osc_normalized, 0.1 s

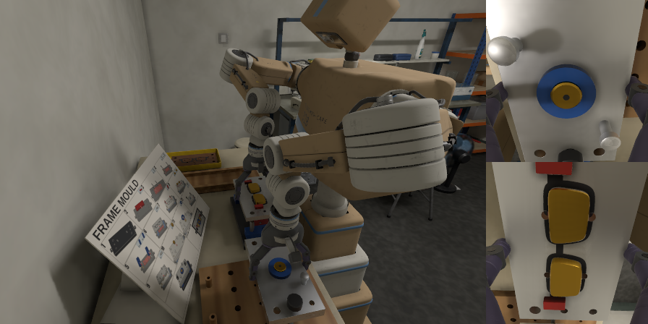R 275 -4 113, 0 -1 -100, -100 0 0, 112, tips 0 -65 146, 0 64 146. L 296 283 93, 0 0 -100, 100 0 0, 113, tips 0 64 147, 0 -65 147. Base. Camera 469 676 605, -19 -86 -47, -98 21 0

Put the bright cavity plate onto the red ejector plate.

[-0.002, 0.000, -0.008, 0.000, 0.000, 0.000, -0.55, 0.000, 0.000, 0.000, 0.000, 0.000, 0.000, 0.000, -0.004, 0.001, 0.000, 0.000, 0.000, -0.55, 0.000, 0.000, 0.000, 0.000, 0.000, 0.000, 0.000, 0.000, 0.000]
